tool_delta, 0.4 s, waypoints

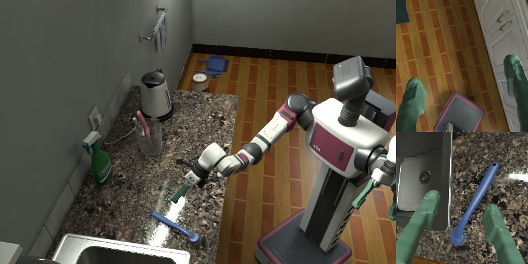R -83 1064 774, -60 76 -25, 33 52 79, 56. L 522 922 610, -32 83 -47, -95 -26 19, 100. Camera 1243, -1 69 72, 100 1 0

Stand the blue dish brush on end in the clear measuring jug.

R482525536 L476488538
